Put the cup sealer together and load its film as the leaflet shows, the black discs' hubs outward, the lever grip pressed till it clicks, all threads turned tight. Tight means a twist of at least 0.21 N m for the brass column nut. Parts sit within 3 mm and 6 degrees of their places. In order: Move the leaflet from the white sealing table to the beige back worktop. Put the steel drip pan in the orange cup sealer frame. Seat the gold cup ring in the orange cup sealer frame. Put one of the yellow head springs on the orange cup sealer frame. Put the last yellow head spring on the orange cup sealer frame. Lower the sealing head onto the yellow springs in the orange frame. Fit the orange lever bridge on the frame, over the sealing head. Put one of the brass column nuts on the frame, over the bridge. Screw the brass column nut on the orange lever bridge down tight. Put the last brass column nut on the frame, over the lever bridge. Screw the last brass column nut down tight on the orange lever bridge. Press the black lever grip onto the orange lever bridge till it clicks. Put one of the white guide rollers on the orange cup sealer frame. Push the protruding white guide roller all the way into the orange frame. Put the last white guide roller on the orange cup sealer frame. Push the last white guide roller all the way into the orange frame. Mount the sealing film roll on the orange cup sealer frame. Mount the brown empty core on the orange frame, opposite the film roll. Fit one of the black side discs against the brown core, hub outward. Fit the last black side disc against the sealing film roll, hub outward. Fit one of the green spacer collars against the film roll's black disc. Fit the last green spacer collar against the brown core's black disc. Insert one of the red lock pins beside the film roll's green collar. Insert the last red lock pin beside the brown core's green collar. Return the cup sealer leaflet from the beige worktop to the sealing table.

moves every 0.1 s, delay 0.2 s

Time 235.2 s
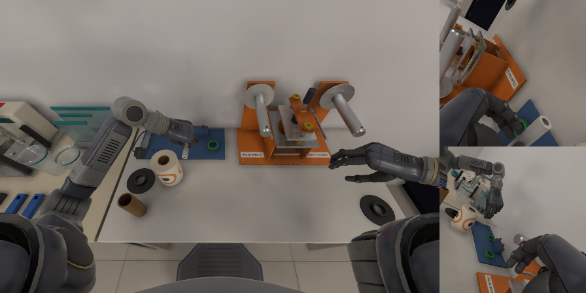C555 R588600301459588523423453543049t515515625i524579626m506579625r490540566l479539559e598617235 L477622338495596529400494500000t516458621i522443624m506444623r490457556l478458551e407606277 E500554

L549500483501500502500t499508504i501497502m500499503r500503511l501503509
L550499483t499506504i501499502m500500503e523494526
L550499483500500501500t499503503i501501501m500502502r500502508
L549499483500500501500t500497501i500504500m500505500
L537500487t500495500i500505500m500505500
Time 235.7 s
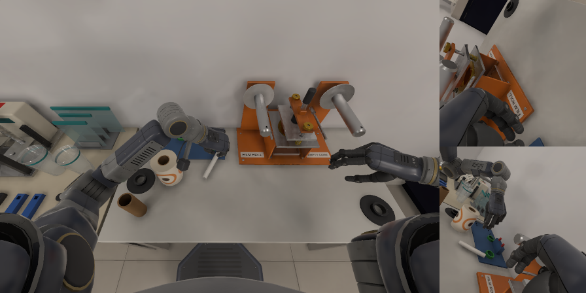C555 R588600301459588523423453543049t515515625i524579626m506579625r490540566l479539559e598617235 L505622330491595529400491500004t515463624i524443625m506444626r490460566l479461559e420604291 E500554

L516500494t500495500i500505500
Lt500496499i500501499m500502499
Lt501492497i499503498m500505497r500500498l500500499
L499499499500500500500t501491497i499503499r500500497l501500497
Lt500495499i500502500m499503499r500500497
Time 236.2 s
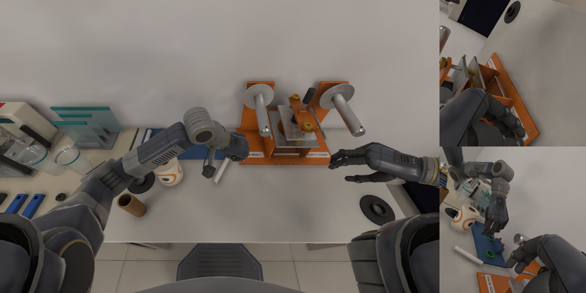C555 R588600301459588523423453543049t515515625i524579626m506579625r490540566l479539559e598617235 L515622327491595529400490500000t515457624i523447625m507449625r490460566l479461559e427603295 E500554

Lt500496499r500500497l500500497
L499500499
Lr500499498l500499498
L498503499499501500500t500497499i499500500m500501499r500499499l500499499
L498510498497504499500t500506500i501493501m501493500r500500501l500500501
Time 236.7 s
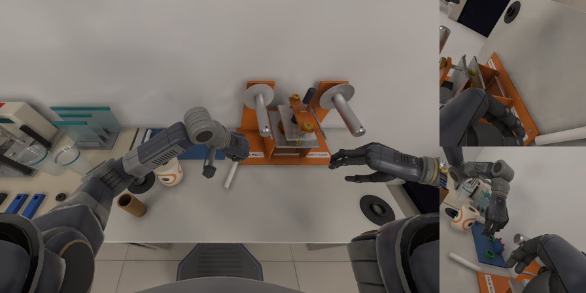C555 R588600301459588523423453543049t515515625i524579626m506579625r490540566l479539559e598617235 L515622326490595529400490500000t515457624i524448625m506449626r490460561l479460555e427603295 E500554

L498518498494508498500t500518500i502482501m501481500r500501503l501502503
L498525498492510498500t500523500i500481500m500478500
L497529498491511498500i499485499r500500502l500501502
L497529498490512498500i499493499r500500502l500500502
L498529498490512497500
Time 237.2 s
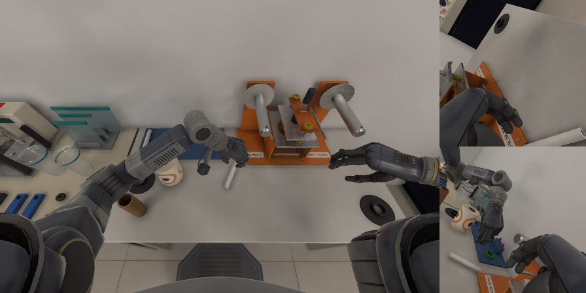C555 R588600301459588523423453543049t515515625i524579626m506579625r490540566l479539559e598617235 L514633325496598519401494515035t515478625i524428626m506427625r490460564l479462558e426606291 E500554

L498529498491512497500
L497528498491511498500r500499501l500499501
L498523499492509499500
L499516499495506499500
L499507499498503499500
